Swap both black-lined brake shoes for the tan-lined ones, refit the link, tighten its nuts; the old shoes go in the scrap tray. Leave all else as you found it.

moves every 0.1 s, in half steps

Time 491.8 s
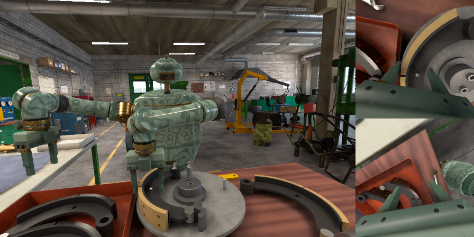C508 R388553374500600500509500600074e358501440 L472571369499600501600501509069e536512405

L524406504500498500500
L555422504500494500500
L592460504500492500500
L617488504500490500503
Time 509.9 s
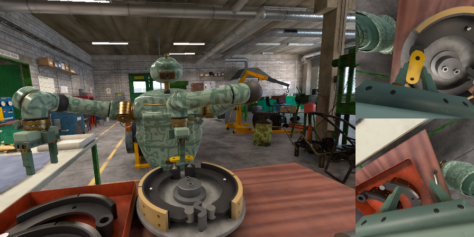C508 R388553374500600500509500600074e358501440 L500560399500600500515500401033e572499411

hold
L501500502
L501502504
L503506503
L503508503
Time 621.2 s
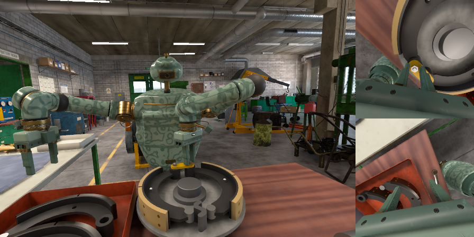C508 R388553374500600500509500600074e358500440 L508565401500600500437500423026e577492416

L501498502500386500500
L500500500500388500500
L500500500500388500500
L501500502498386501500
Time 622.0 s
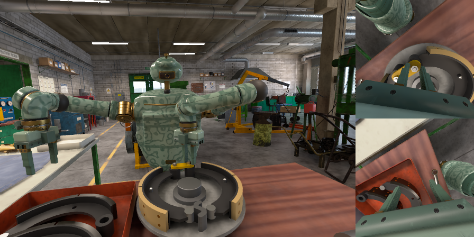C508 R388553374500600500509500600074e358501440 L508565401499600500584501445026e579498415

L499500502500388500500
L501498502500386500500
L501498502498386499500
L501500502499388498500
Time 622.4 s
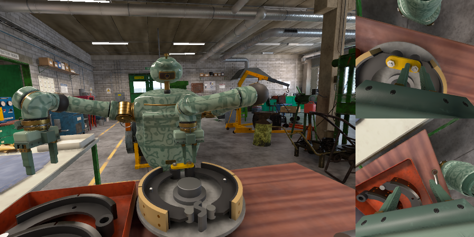C508 R388553374500600500509500600074e358501440 L508565401500600500597500525026e580501414

L501500502500388500500
L500500500500386500500
L501500502500386500500
L501500502498386501500
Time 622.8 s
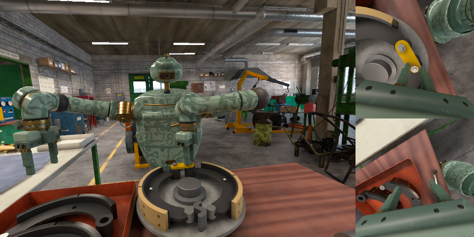C508 R388553374500600500509500600074e358501440 L508565401499600500546500589026e580506413

L501500502498390501500
L500498500500412500500
L500500500500436500474
L501500502500464500500
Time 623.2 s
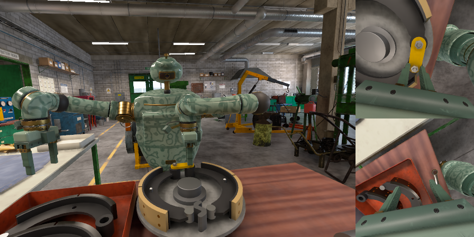C508 R388553374500600500509500600074e358501440 L508565401499600500489500599018e580510413

hold
hold
hold
hold
L501498502500546500500
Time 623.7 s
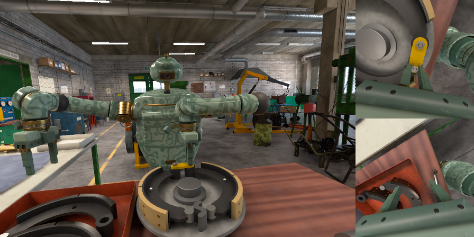C508 R388553374500600500509500600074e358501440 L508565401499600500490500599018e581510413

L501498502502594499500e497472503
L501498502502612499500
L501498502500612500500
L501498502500614500500
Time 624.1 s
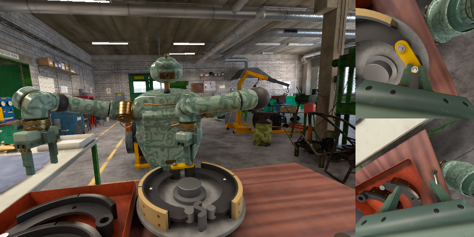C508 R388553374500600500509500600074e358501440 L508565401499600500566501575018e580505413

L501498502501614498500
L501498502499614498500
L501498502500612500500
L501498502500612500500
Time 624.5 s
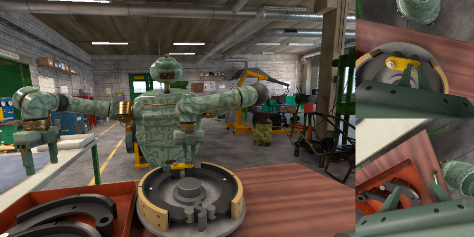C508 R388553374500600500509500600074e358501440 L508565401499600500600501502018e580501414

L501498502499614498500
L501498502499614498500
L501498502499614498500
L501498502499614498500
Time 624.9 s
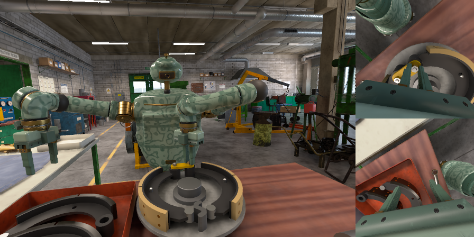C508 R388553374500600500509500600074e358501440 L508565401499600500568501427018e579498415

L501498502499612498500
L501498502499612498500
L501498502499614498500
L501498502499614498500
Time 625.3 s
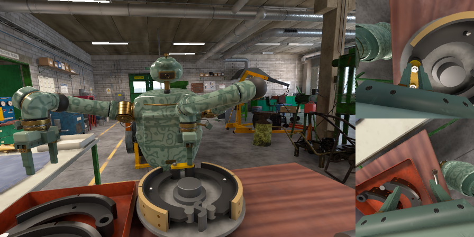C508 R388553374500600500509500600074e358501440 L508565401499600500491500400018e578495415

L501498502500614500500
L501498502500614500500
L501498502500612500500
L500498500500612500500
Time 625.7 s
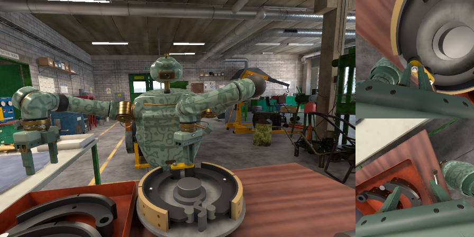C508 R388553374500600500509500600074e358501440 L508565401499600500420499440018e578492416

L500498500500614500500
L500498500500614500500
L501498502500610500500
L501498502500590500500
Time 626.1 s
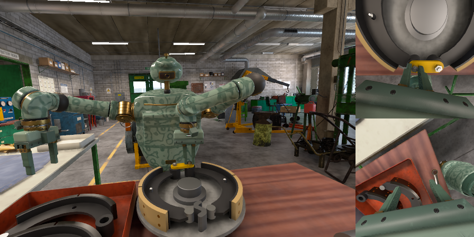C508 R388553374500600500509500600074e358501440 L508565401499600500401499516018e577491416

L501498502499564498510
L500498500499534498508
L500498500500506500500
L501498502500456500500
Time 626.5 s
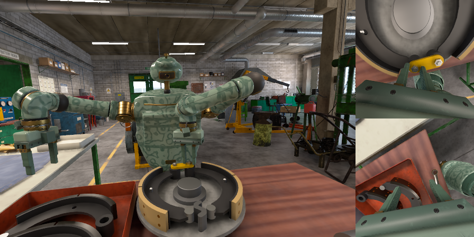C508 R388553374500600500509500600074e358501440 L508565401500600500405500533028e577490416

L501498502500412500500
L499500502500390500500e502504499
L500500500500386500500
L500500500498386501500
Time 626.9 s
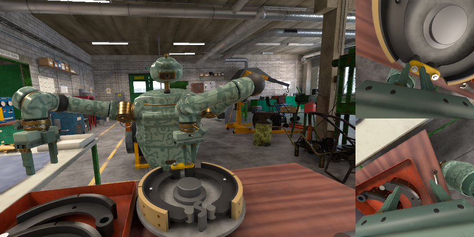C508 R388553374500600500509500600074e358501440 L508565401500600500411500455026e577491416

L501498502498386501500
L501498502500386500500
L501500502500386500500
L500500500498388501500
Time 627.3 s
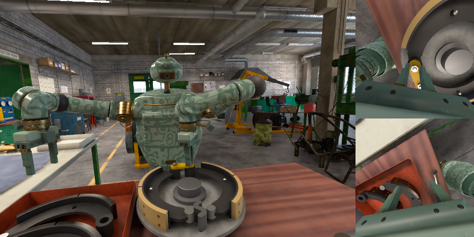C508 R388553374500600500509500600074e358501440 L508565401500600500474500404026e578493415

L501500502498388501500
L501498502500386500500
L500498500500386500500
L500500500498386501500e504508499
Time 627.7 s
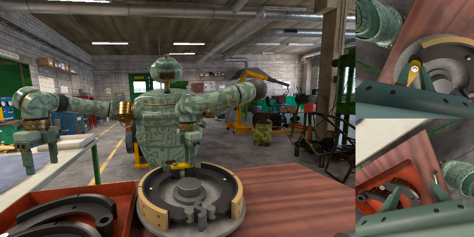C508 R388553374500600500509500600074e358501440 L508565401500600500554500416026e579497415

L501500502498386501500
L501500502500388500500
L501500502500388500500
L500500500500386500500
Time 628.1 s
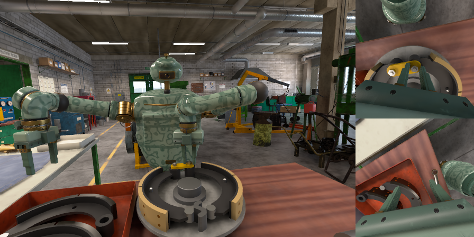C508 R388553374500600500509500600074e358501440 L508565401500600500599500484026e579499414

L499498502500386500500
L501498502499388498500
L501500502498388499500
L500500500498386501500
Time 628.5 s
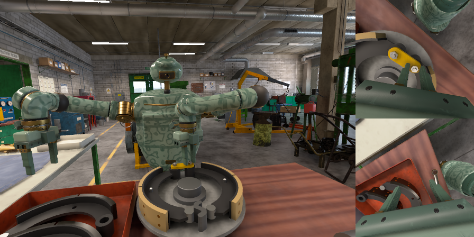C508 R388553374500600500509500600074e358501440 L508565401500600500578500562026e580503413

L501500502500386500500
L501500502500386500500e501514498
L500500500500390500500
L500498500500410500500
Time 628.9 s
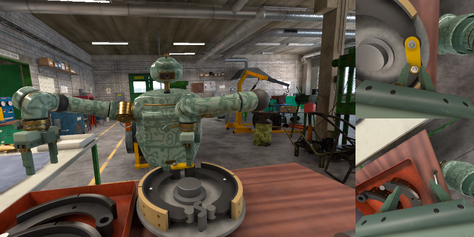C508 R388553374500600500509500600074e358501440 L508565401499600500508500600026e580507413

L501498502500436500474
L501500502500466500500
L499500502500488500500
hold
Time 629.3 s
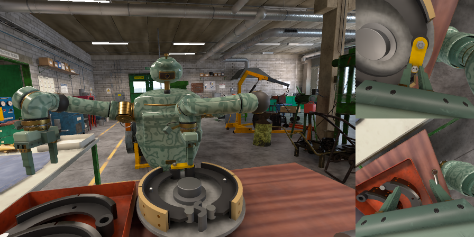C508 R388553374500600500509500600074e358501440 L508565401500600500486500599018e580509413

hold
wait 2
L501500502500548500500
L501500502500594500500
L499500502500612500500
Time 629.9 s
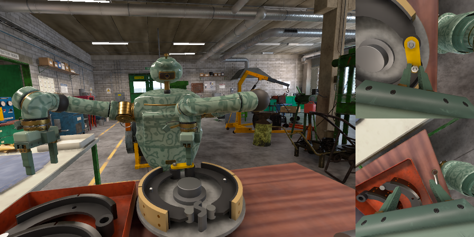C508 R388553374500600500509500600074e358501440 L508565401500600500529500596018e580507413

L499500502500612500500
L499498502500614500500
L501498502500614500500
L501498502500614500500
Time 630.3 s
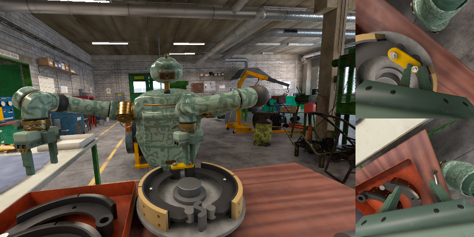C508 R388553374500600500509500600074e358501440 L508565401500600500591501542018e580503414

L501498502502614499500
L501498502502614499500
L501498502500612500500
L501498502500612500500
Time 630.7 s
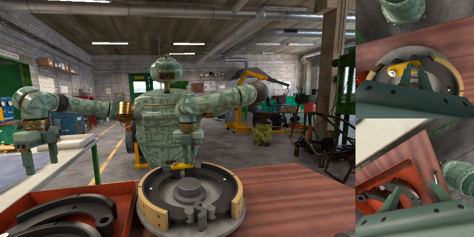C508 R388553374500600500509500600074e358501440 L508565401499600500592501461018e579499414

L501498502500614500500
L501498502500614500500
L501498502500614500500
L501498502500612500500
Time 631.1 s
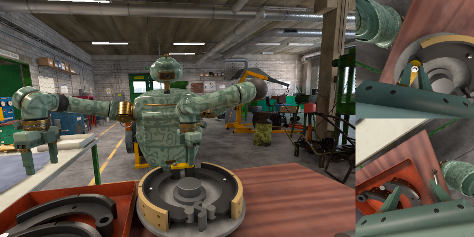C508 R388553374500600500509500600074e358501440 L508565401499600500532500405018e579496415

L501498502499612498500
L501498502499614498500
L501498502500614500500
L501498502500614500500
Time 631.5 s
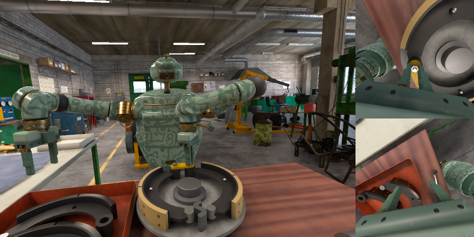C508 R388553374500600500509500600074e358501440 L508566401499600500451499413018e578494415

L501498502500614500500
L500498500499614498500
L500498500499612498500
L500498500500612500500
